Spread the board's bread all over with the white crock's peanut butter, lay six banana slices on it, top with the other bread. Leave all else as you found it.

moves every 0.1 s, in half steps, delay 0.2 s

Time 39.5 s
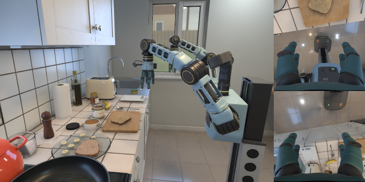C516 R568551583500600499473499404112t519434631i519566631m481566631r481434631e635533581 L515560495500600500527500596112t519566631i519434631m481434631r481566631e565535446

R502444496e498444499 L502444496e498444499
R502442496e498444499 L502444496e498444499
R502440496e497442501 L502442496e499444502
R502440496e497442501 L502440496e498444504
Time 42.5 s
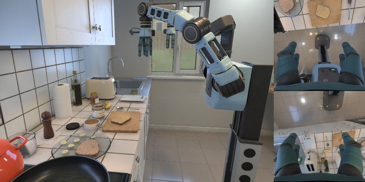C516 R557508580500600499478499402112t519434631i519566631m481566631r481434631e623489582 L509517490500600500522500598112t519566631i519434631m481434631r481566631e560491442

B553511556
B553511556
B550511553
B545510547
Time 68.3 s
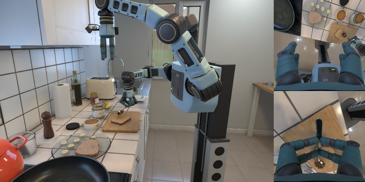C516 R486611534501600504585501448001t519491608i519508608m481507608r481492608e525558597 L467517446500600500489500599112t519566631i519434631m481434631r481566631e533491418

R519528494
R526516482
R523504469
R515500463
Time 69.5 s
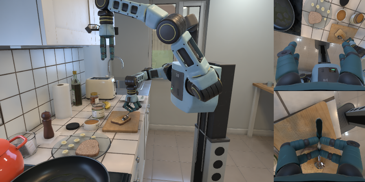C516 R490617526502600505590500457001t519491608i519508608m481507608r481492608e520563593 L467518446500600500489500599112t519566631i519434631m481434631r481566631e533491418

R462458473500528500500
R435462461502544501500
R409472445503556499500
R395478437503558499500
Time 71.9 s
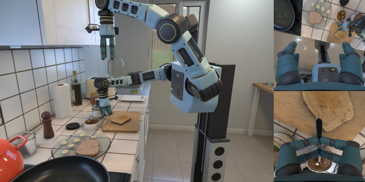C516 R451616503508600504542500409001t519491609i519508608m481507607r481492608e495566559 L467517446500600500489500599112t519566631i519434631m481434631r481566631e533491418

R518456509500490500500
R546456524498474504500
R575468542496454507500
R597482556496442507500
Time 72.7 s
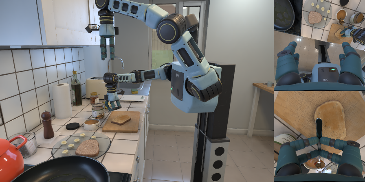C516 R463609510503600504566501424001t519491608i519508608m481507608r481492608e501564573 L467517446500600500489500599112t519566631i519434631m481434631r481566631e533491418

R549534524502452496500
R527540512
R507536508501486498500
R489522512
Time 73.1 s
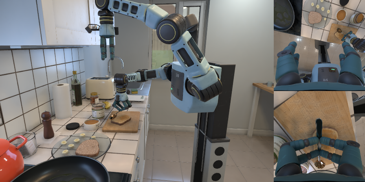C516 R475612517501600504587501451001t519491608i519508608m481507608r481492608e509564583 L467518446500600500489500599112t519566631i519434631m481434631r481566631e533491418

R481510519
R482502525
R492500528
R504498531
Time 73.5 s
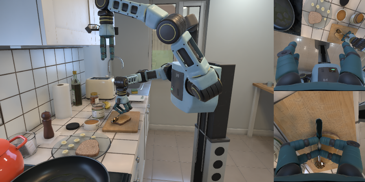C516 R474617519502600504590500457001t519491608i519508608m481507608r481492608e510565584 L467518446500600500489500599112t519566631i519434631m481434631r481566631e533491418

R513500534
R520500535
R522500535
R524498536
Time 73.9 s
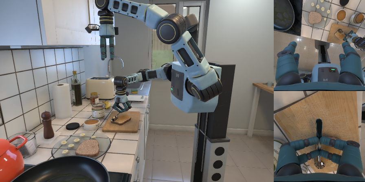C516 R474617524502600504590500457001t519491608i519508608m481507608r481492608e513564587 L467518446500600500489500599112t519566631i519434631m481434631r481566631e533491418

R525498534
R529498531503500499500
R526488523503502499500
R517468511503506499500
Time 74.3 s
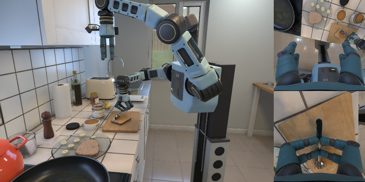C516 R477617530501600504590500457001t519491608i519508608m481507608r481492608e518562592 L467518446500600500489500599112t519566631i519434631m481434631r481566631e533491418

R493454487501520498500e481488490
R464454456501538498500
R438462429501552498500
R421474410503558499500
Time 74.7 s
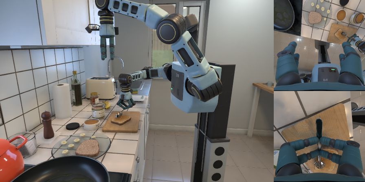C516 R480613533502600505589500454001t519491608i519508608m481507608r481492608e521560594 L467517446500600500489500599112t519566631i519434631m481434631r481566631e533491418

R411482403503558499500
R409488399503558499500
R412494401503556499500
R418502407504556497500
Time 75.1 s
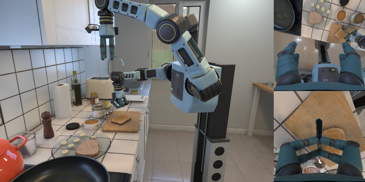C516 R468609521505600505571500430001t519491608i519508608m481507608r481492608e507562582 L467518446500600500489500599112t519566631i519434631m481434631r481566631e533491418

R436506425502546496500
R460506452501530498500
hold
hold
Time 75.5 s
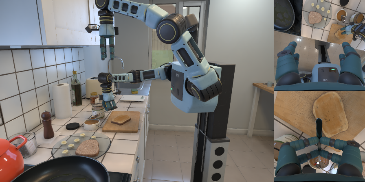C516 R455609506509599505547500412001t519491608i519508608m481507608r481492608e496563564 L467518446500600500489500599112t519566631i519434631m481434631r481566631e533491418

hold
hold
R498516499
R495532497
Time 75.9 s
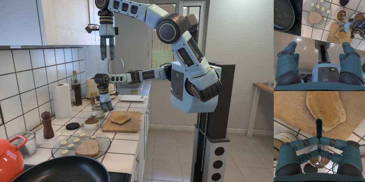C516 R452609503510599505541500409001t519491608i519508608m481507608r481492608e495563560 L467517446500600500489500599112t519566631i519434631m481434631r481566631e533491418

R495542497
R496538495
R497526496
R497512496
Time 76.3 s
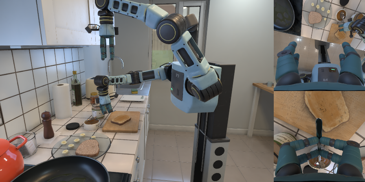C516 R451613503510599504542500409001t519491608i519508608m481507608r481492608e495564560 L467518446500600500489500599112t519566631i519434631m481434631r481566631e533491418

R496506498
R495500497500500500500
R498480499
R505460503500496500500
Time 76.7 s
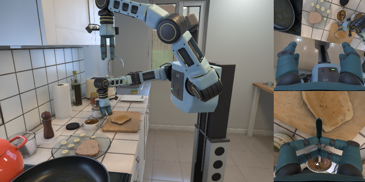C516 R451616503509600504542500409001t519491609i519508608m481507607r481492608e495566559 L467517446500600500489500599112t519566631i519434631m481434631r481566631e533491418

R524456510499482502500
R545464522498462504500
R572480534497446505500
R594494545497436505500
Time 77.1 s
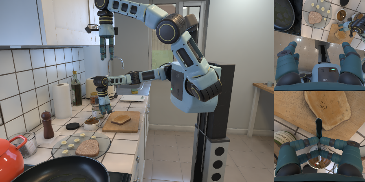C516 R451612503508600504544500410001t519491608i519508608m481507608r481492608e495564560 L467518446500600500489500599112t519566631i519434631m481434631r481566631e533491418

R607502555498432504500
R612510558497430501500
R602516552498436499500
R583524540501446498500
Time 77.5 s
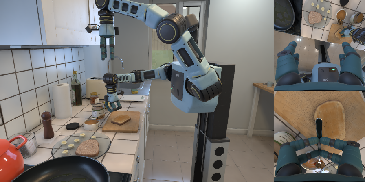C516 R463610509503600504570501428001t519491608i519508608m481507608r481492608e501564572 L467517446500600500489500599112t519566631i519434631m481434631r481566631e533491418

R555532525501464498500
R531536510501480498500
R525528495
R530516486
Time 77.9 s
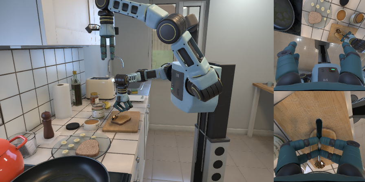C516 R477613517501600504588501453001t519491608i519508608m481507608r481492608e509564583 L467517446500600500489500599112t519566631i519434631m481434631r481566631e533491418

R537506490
R538500502
R536500517
R532500529
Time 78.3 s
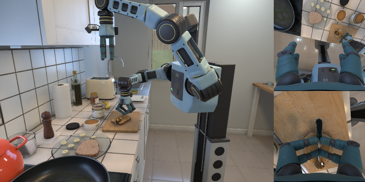C516 R481617516502600504590500456001t519491608i519508608m481507608r481492608e510566584 L467518446500600500489500599112t519566631i519434631m481434631r481566631e533491418

R529500538
R528500542
R523498542
R516498542
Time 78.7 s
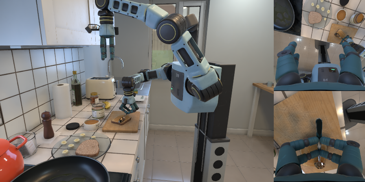C516 R486617519502600504590500456001t519491608i519508608m481507608r481492608e514565588 L467518446500600500489500599112t519566631i519434631m481434631r481566631e533491418

R506500544
R499500545
R492500541
R487498534
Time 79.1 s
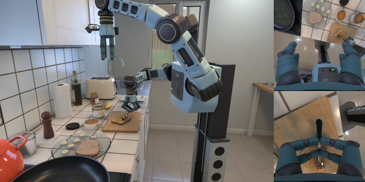C516 R489617526502600504590500457001t519491608i519508608m481507608r481492608e520562593 L467518446500600500489500599112t519566631i519434631m481434631r481566631e533491418

R482498508
R479498484
R477500467
R476500460e456510468
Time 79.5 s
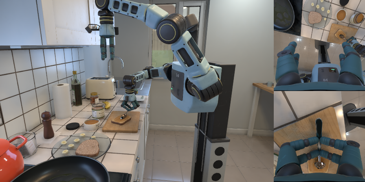C516 R487617532502600504590500457001t519491609i519508608m481507608r481492608e524560596 L467518446500600500489500599112t519566631i519434631m481434631r481566631e533491418

R475500457
R480496457
R485480469
R493468483
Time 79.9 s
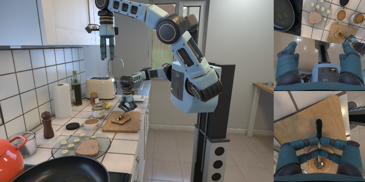C516 R483617527502600504590500456001t519491608i519508608m481507608r481492608e518562592 L467518446500600500489500599112t519566631i519434631m481434631r481566631e532491418

R499468493
hold
hold
hold
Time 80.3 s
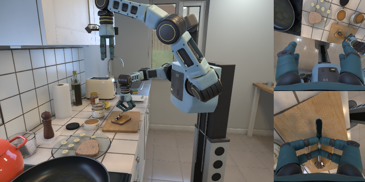C516 R480614523502600504590500456001t519491608i519508608m481507608r481492608e514562589 L467518446500600500489500599112t519566631i519434631m481434631r481566631e533491418

hold
R516488529494520503500
R529480561490540506500
R539476593486556509500
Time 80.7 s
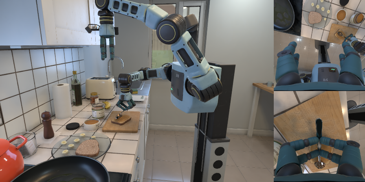C516 R480613523502600504590500456001t519491608i519508608m481507608r481492608e514562589 L467518446500600500489500599112t519566631i519434631m481434631r481566631e533491418

R541478610488562510500
R535484616491566509500
R526490616494566508500
R517498613494568508500
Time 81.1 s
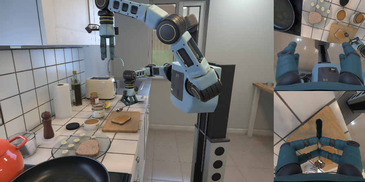C516 R486609537497600497573500432001t519491608i519508608m481507608r481492608e529556599 L467517446500600500489500599112t519566631i519434631m481434631r481566631e533491418

R512506609496566507500
R508518604496568507500
R503532597498566508500
R500554581499566506500
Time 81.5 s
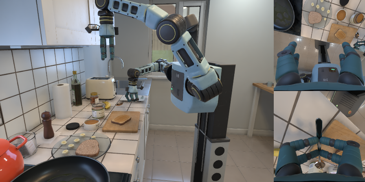C516 R488609556492600496543500410001t519491608i519508608m481507608r481492608e550546606 L467518446500600500489500599112t519566631i519434631m481434631r481566631e532491418

R497570564500560504500
R499578540501544503500
R500574521501528503500
R502562505
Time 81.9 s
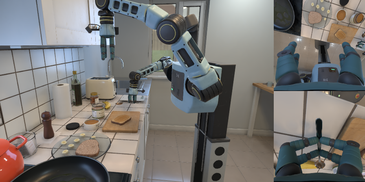C516 R488618569488599498509500400001t519491608i519508608m481507608r481492608e558541606 L467517446500600500489500599112t519566631i519434631m481434631r481566631e532491418

R502548501
R504530497
hold
hold
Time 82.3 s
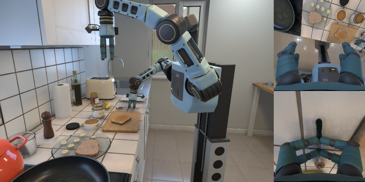C516 R488628571487599500500500400001t519491608i519508608m481507608r481492608e556543606 L467518446500600500489500599112t519566631i519434631m481434631r481566631e532491418

R503502499
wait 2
Ri500497498m500497498r500504498
Rt500497499i500503499m500503500r500497500
Rt500491500i500509501m500510501r500490501
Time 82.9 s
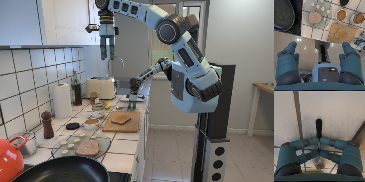C516 R488629571486599500500500400001t519491608i519508608m481507607r481492608e555543606 L467518446500600500489500599112t519566631i519434631m481434631r481566631e532491418

Rt500489501i500511501m500512502r500488502
Rt500491501m500512502
Rm500506501
hold
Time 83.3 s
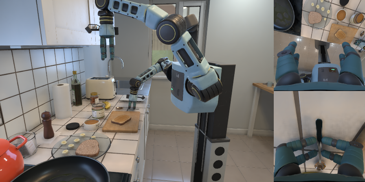C516 R488630571487599500501500400014t519484608i519515608m481514608r481485608e555543606 L467518446500600500489500599112t519566631i519434631m481434631r481566631e532491418

hold
R503492499
R503482499
R503454499
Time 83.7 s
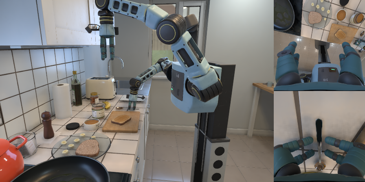C516 R488630571487599500501500400024t519480609i519519609m481520609r481480609e555543606 L467518446500600500489500599112t519566631i519434631m481434631r481566631e532491418

R501420498
R502412496e530488500
R504436497
hold
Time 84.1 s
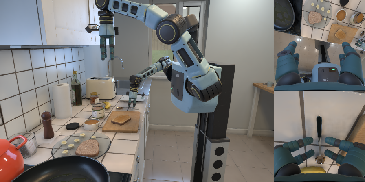C516 R488622571487599500500500400024t519480609i519520609m481520609r481480609e557541606 L467518446500600500489500599112t519566631i519434631m481434631r481566631e532491418

R503488499
hold
hold
R512474504500498496500 L499506497500520509500t500494500i500506500m500506500r500494500e505496478
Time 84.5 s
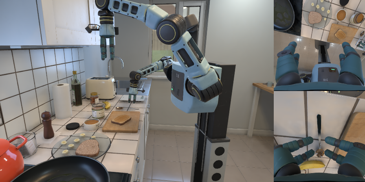C516 R488616571487599500501500400024t519480609i519520609m481520609r481480609e560541606 L467518446500600500489500599112t519566631i519434631m481434631r481566631e532492418

R522450510500494491500 L492514498500540521500t500488500i500512500m500512500r500488500e509496453
R539430516501492489500 L484528500503556529500t500488500i500512500m500512500r500488500e509500428
R551424523500490487500 L477542501504560534500t500489500i500511500m500511500r500489500e508510413
R560432528501488485500 L470558502507560538500t500489500i500511500m500511500r500489500e506518408
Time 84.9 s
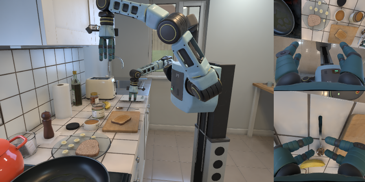C516 R489612572489599500502500400024t519480609i519520609m481520609r481480609e561540606 L466519446495600500501500600100t519558631i519441631m481441631r481559631e533491416

R559446529500486482500 L464572504512560541500t500489500i500511500m500511500r500489500e506524408
R545466522 L460586508516558542500t500489500i500511500m500511500r500489500
R526482511500494491500 L457598509520556543500t500489500i500511500m500511500r500489500
L455612512523554542500t500489500i500511500m500511500r500489500
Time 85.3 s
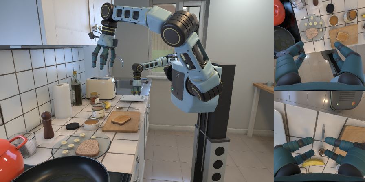C516 R498601576497600500509500400024t519480609i519520609m481520609r481480609e570536604 L460529447476597509534500594074t519544631i519454631m481454631r481546631e534493402

R504498500 L455622512528552540500t500488500i500511500m500511500r500489500
L457630513531548539500t500488500i500512500m500512500r500488500e482578418
L458634514534542538500t500494500i500511500m500511500r500489500
L463638514534536534500t500496500i500506500m500506500r500494500
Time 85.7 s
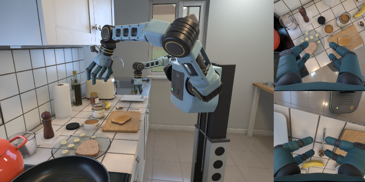C516 R500600577500600500510500401024t519480609i519520609m481520609r481480609e572535604 L452546450461587530560500580048t519530631i519466632m481466632r481534632e533501387

L466638516535530532500t500498499i500502499m500502499r500498499
L470642514534526530500t500494498i500507498m500507498r500493498
L475644514533522527500t500499500i500502500m500502500r500498500
L477646513532516524500i500501500m500501500
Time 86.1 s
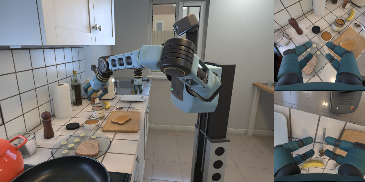C516 R500600577500600500510500401024t519480609i519520609m481520609r481480609e572535604 L445567454454571553575499566035t519525631i519474631m481474631r481526631e529515377

L481646510529512522500
L485648510528508520500
L489646508525506518500
L494642503522502514500
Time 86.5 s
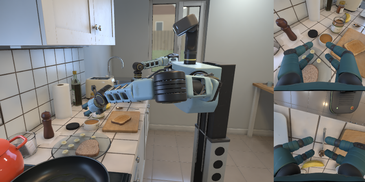C516 R500600577500600500510500401024t519480609i519520609m481520609r481480609e572535604 L441589457452555569582499557032t519524631i519476631m481476631r481524631e524536371

L498626499517500511500
L502592496512498507500
hold
hold
